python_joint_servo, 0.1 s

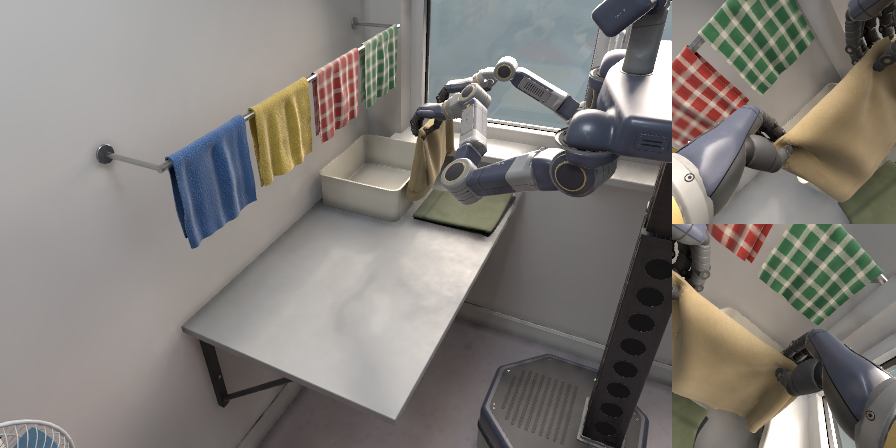R joints 70 57 -59 93 57 -59 -3, 589 -371 1076, 36 6 -93, 92 12 37, 3, tips 17 44 121, 20 63 126, 4 60 125, -12 56 122, -28 57 109. L joints -17 67 -57 68 6 -77 55, 591 -179 1077, 35 -6 -93, -91 23 -36, 2, tips 16 -43 122, 17 -61 126, 4 -59 125, -12 -54 121, -28 -55 109. Torso joints 630. Base. Camera -2 1299 1808, 45 -70 -56, -86 -50 -7
right.servo_j([1.213, 0.999, -1.023, 1.620, 1.002, -1.032, -0.049])
right.gripper.move(0.003)
right.move_thumb(0.017, 0.044, 0.121)
right.move_index(0.020, 0.063, 0.126)
right.move_middle(0.004, 0.060, 0.125)
right.move_ring(-0.012, 0.056, 0.122)
right.move_little(-0.028, 0.057, 0.109)
left.servo_j([-0.294, 1.172, -0.994, 1.194, 0.102, -1.337, 0.965])
left.gripper.move(0.002)
left.move_thumb(0.016, -0.043, 0.122)
left.move_index(0.017, -0.061, 0.126)
left.move_middle(0.004, -0.059, 0.125)
left.move_ring(-0.012, -0.054, 0.121)
left.move_little(-0.028, -0.055, 0.109)
torso.move(0.630)
base.move(0.000, 0.000, 0.000)

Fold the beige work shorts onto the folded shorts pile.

right.servo_j([1.214, 0.999, -1.022, 1.620, 1.000, -1.032, -0.047])
right.gripper.move(0.000)
right.move_thumb(0.020, 0.069, 0.107)
right.move_index(0.020, 0.041, 0.117)
right.move_middle(0.004, 0.052, 0.121)
left.servo_j([-0.293, 1.171, -0.994, 1.195, 0.101, -1.339, 0.966])
left.gripper.move(0.000)
left.move_thumb(0.020, -0.070, 0.107)
left.move_index(0.020, -0.038, 0.117)
left.move_middle(0.004, -0.050, 0.121)
left.move_ring(-0.012, -0.052, 0.120)
